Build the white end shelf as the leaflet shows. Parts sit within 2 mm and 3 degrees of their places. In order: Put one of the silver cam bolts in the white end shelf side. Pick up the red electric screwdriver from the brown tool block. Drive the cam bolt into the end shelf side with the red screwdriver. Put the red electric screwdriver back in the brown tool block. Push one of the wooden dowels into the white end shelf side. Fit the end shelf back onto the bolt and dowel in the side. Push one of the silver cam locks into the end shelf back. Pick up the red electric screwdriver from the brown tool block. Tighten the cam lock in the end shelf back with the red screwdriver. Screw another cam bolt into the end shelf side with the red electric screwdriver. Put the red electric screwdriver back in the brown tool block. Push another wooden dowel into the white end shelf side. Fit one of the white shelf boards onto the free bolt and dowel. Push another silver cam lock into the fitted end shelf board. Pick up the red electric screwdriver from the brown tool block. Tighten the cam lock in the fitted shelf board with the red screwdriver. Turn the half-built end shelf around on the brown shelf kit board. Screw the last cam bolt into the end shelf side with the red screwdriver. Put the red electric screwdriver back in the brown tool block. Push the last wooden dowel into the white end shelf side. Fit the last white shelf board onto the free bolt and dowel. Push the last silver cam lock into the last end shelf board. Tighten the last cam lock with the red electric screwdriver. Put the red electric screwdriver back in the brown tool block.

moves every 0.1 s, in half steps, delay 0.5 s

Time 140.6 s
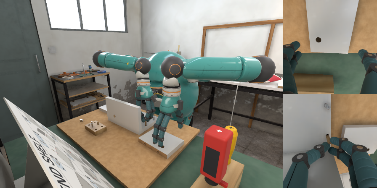C519 R501579400501596473577483439000t500492645i512508647m488503645e442518462 L526576367501600500569499572122t500570645i512431647m488431647e598522378

Rt500501500i500498500
Rt500499500i500501500m500501500
Rt500498500i500502500m500503500
Rt500496499i500503499m500504500
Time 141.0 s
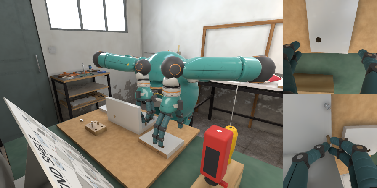C519 R501579400501596473577483439000t500491646i512510647m488504645e442518462 L526576367501600500569499572122t500570645i512431647m488431647e598522378

Rt500495499i500504499m500505500
Rt500493500i500506500m500509501
Rm500508501
Ri500503500m500507501
Ri500501500
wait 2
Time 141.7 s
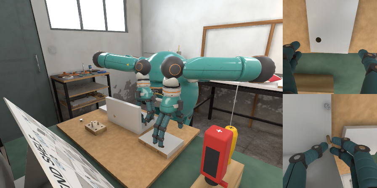C519 R501579400501596473577483439008t500486645i512513646m488509645e442518462 L526576367501600500569499572122t500570645i512431647m488431647e598522378

R500484500502500498500
R504470498504500496500
R510474495512498493500
R516488493519498489500
R516498491521498487500
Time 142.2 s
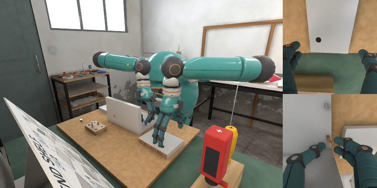C519 R501579400501596473577483439016t500483645i512516647m488516646e442518462 L526576367501600500569499572122t500570645i512431647m488431647e598522378

R514500493517498487500
R510508497512500491500
R504514498
R500516500
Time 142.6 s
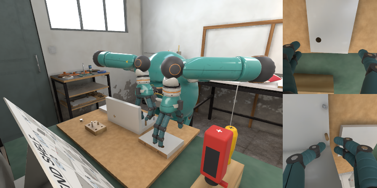C519 R502575400505598479577483439016t500483645i512516647m488516646e444518461 L526576367501600500569499572122t500570645i512431647m488431647e598522378

R500514500
R500518500e500504498
R502520498t500499501e500506498
R502522498e500508498
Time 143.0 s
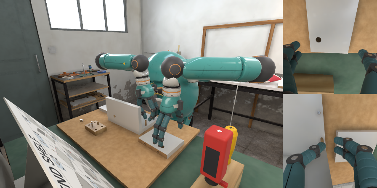C519 R505576399513599490576484437016t500483645i512516647m488516646e447521459 L526576367501600500569499572122t500570645i512431647m488431647e598522378

R502524498
R502524498t500498502
hold
Rt500497503
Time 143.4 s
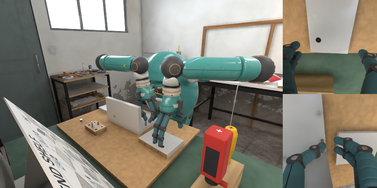C519 R505577399512599490576484437015t500484644i512516647m488516646e447521459 L526576367501600500569499572122t500570645i512431647m488431647e598523378

Rt500496503
L500504498
Rt500495503 L500518496
L500536494
